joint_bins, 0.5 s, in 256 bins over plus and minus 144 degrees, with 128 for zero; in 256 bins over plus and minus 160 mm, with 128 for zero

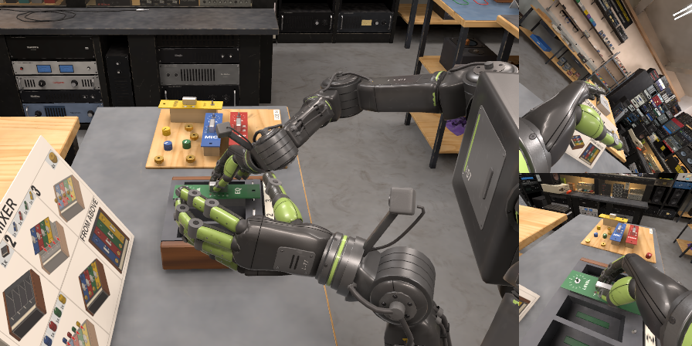R joints 71 29 -81 99 27 -110 150, 574 -179 116, 53 6 -84, 16 -99 3, 9, tips 16 35 124, 24 59 126, 6 59 125, -10 43 56, -22 42 51. L joints 21 28 19 138 43 -61 91, 469 256 418, 63 -77 9, -76 -64 -13, 96, tips 15 12 123, 21 -106 124, 4 -106 125, -13 -107 122, -28 -104 102. Torso joints 459. Base. Camera 378 760 782, 9 -83 -55, -99 -12 2

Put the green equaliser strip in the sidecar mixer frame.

126 128 127 127 127 130 129 29 125 111 134 129 137 131 129 137 131 128 128 128 128 128 128 128 128 128 128 128 128 128 255 128 128 128 128 128 128 128 128 128 128 128 128 128 128 128 128 128 128 128
